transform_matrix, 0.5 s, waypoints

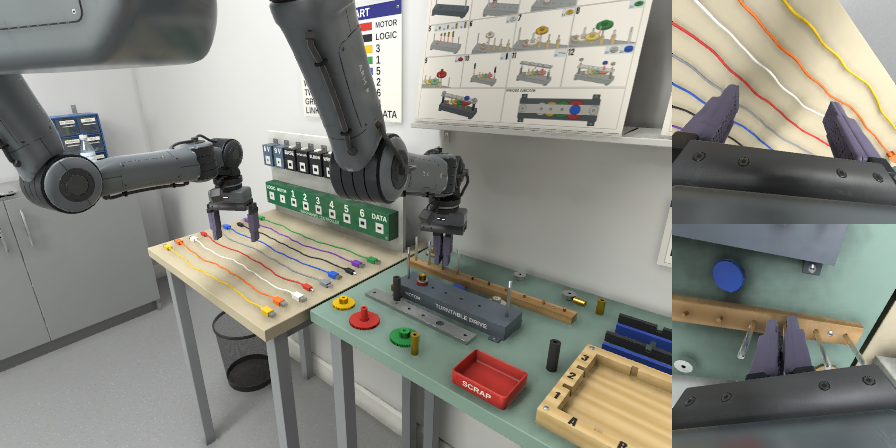R 514 -401 829, 0 0 -100, 21 98 0, 9. L 481 108 876, 0 0 -100, 0 100 0, 94. Base. Camera -409 -407 1261, 90 25 -35, 25 -97 -5
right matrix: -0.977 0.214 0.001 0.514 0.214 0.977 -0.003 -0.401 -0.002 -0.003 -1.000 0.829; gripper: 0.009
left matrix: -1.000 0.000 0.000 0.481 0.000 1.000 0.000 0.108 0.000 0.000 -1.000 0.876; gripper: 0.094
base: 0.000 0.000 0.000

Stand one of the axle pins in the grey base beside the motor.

right matrix: -0.979 0.206 0.001 0.511 0.206 0.979 -0.003 -0.401 -0.001 -0.003 -1.000 0.854; gripper: 0.000
